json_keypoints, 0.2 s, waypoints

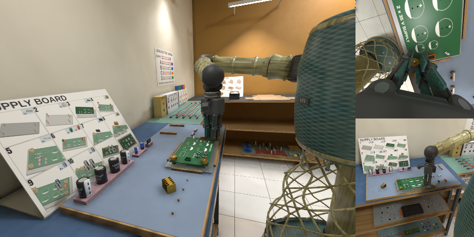R 536 -11 67, 0 0 -100, 70 -71 0, 17. Base. Camera 627 648 300, 7 -97 -24, -100 -6 -5
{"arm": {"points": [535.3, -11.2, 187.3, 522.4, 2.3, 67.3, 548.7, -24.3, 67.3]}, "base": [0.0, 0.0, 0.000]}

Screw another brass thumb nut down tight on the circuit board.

{"arm": {"points": [535.0, -10.6, 187.1, 530.0, 4.8, 67.1, 540.6, -25.7, 67.1]}, "base": [-0.1, 0.0, 0.000]}
